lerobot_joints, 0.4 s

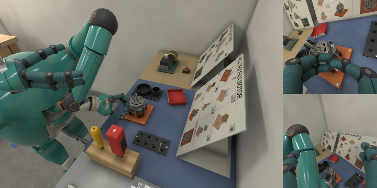R joints 91 77 -1 142 84 -55 144, 386 -55 1213, 53 84 -9, 83 -54 -16, 126, tips 0 -75 146, 12 74 147, -12 74 147. L joints 156 26 -116 127 -89 98 41, 429 118 895, 58 63 -52, 37 -77 -52, 0, tips 0 7 128, 12 -4 130, -12 -5 130. Torso joints 348. Base. Camera 697 -286 1387, -33 68 -66, 92 39 -6
{"right_j1.pos": 91.3, "right_j2.pos": 77.4, "right_j3.pos": -1.1, "right_j4.pos": 142.1, "right_j5.pos": 83.6, "right_j6.pos": -54.7, "right_j7.pos": 144.3, "right_grip.pos": 100, "right_thumb_x.pos": 0.0, "right_thumb_y.pos": -74.9, "right_thumb_z.pos": 145.6, "right_index_x.pos": 11.5, "right_index_y.pos": 73.6, "right_index_z.pos": 146.7, "right_middle_x.pos": -11.5, "right_middle_y.pos": 73.6, "right_middle_z.pos": 146.7, "left_j1.pos": 156.0, "left_j2.pos": 25.6, "left_j3.pos": -115.9, "left_j4.pos": 126.7, "left_j5.pos": -89.3, "left_j6.pos": 98.3, "left_j7.pos": 41.3, "left_grip.pos": 0, "left_thumb_x.pos": 0.0, "left_thumb_y.pos": 7.1, "left_thumb_z.pos": 128.3, "left_index_x.pos": 11.5, "left_index_y.pos": -3.7, "left_index_z.pos": 129.6, "left_middle_x.pos": -11.5, "left_middle_y.pos": -4.8, "left_middle_z.pos": 129.7, "t1.pos": 348.1, "forward.pos": 0.0, "left.pos": 0.0, "turn_left.pos": 0.0}

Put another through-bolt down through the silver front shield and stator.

{"right_j1.pos": 91.2, "right_j2.pos": 77.4, "right_j3.pos": -1.0, "right_j4.pos": 142.1, "right_j5.pos": 83.6, "right_j6.pos": -54.7, "right_j7.pos": 144.3, "right_grip.pos": 100, "right_thumb_x.pos": 0.0, "right_thumb_y.pos": -74.9, "right_thumb_z.pos": 145.6, "right_index_x.pos": 11.5, "right_index_y.pos": 73.6, "right_index_z.pos": 146.8, "right_middle_x.pos": -11.5, "right_middle_y.pos": 73.6, "right_middle_z.pos": 146.8, "left_j1.pos": 156.8, "left_j2.pos": 16.0, "left_j3.pos": -121.1, "left_j4.pos": 128.3, "left_j5.pos": -88.2, "left_j6.pos": 107.2, "left_j7.pos": 46.4, "left_grip.pos": 0, "left_thumb_x.pos": 0.0, "left_thumb_y.pos": 5.5, "left_thumb_z.pos": 127.4, "left_index_x.pos": 11.5, "left_index_y.pos": -3.8, "left_index_z.pos": 129.4, "left_middle_x.pos": -11.5, "left_middle_y.pos": -3.0, "left_middle_z.pos": 128.8, "t1.pos": 348.2, "forward.pos": -0.1, "left.pos": -0.1, "turn_left.pos": 0.0}
